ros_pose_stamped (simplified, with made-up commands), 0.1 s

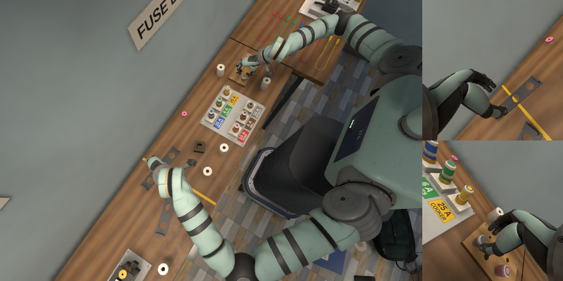R 514 -178 68, 0 0 -100, 99 16 0, 31, tips 13 18 105, 18 62 106, 3 61 105. L 570 374 149, 0 0 -100, -99 10 0, 45, tips 12 -11 104, 18 -69 105, 3 -68 105. Base. Camera 370 397 860, 14 -27 -95, -86 -51 2
right_pose: {position: {x: 0.5136, y: -0.1785, z: 0.0679}, orientation: {x: -0.647, y: -0.762, z: 0.000, w: 0.001}}
right_gripper: {position: 0.0312}
right_thumb: {thumb_x: 0.0128, thumb_y: 0.0176, thumb_z: 0.1048}
right_index: {index_x: 0.0178, index_y: 0.0616, index_z: 0.1056}
right_middle: {middle_x: 0.0029, middle_y: 0.0613, middle_z: 0.1050}
left_pose: {position: {x: 0.5696, y: 0.3742, z: 0.1495}, orientation: {x: 0.670, y: -0.742, z: 0.003, w: 0.000}}
left_gripper: {position: 0.0454}
left_thumb: {thumb_x: 0.0123, thumb_y: -0.0106, thumb_z: 0.1045}
left_index: {index_x: 0.0178, index_y: -0.0687, index_z: 0.1055}
left_middle: {middle_x: 0.0033, middle_y: -0.0684, middle_z: 0.1051}
base: {forward: 0.0000, left: 0.0000, turn_left: 0.000}

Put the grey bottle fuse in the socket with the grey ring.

right_pose: {position: {x: 0.5131, y: -0.1782, z: 0.0647}, orientation: {x: -0.647, y: -0.762, z: 0.000, w: 0.001}}
right_thumb: {thumb_x: 0.0124, thumb_y: 0.0171, thumb_z: 0.1044}
right_index: {index_x: 0.0178, index_y: 0.0618, index_z: 0.1053}
right_middle: {middle_x: 0.0030, middle_y: 0.0613, middle_z: 0.1049}
left_pose: {position: {x: 0.5696, y: 0.3740, z: 0.1495}, orientation: {x: 0.670, y: -0.742, z: 0.002, w: 0.000}}
left_gripper: {position: 0.0460}
left_thumb: {thumb_x: 0.0124, thumb_y: -0.0103, thumb_z: 0.1045}
left_index: {index_x: 0.0178, index_y: -0.0689, index_z: 0.1055}
left_middle: {middle_x: 0.0034, middle_y: -0.0692, middle_z: 0.1049}
base: {forward: 0.0000, left: -0.0001, turn_left: 0.000}
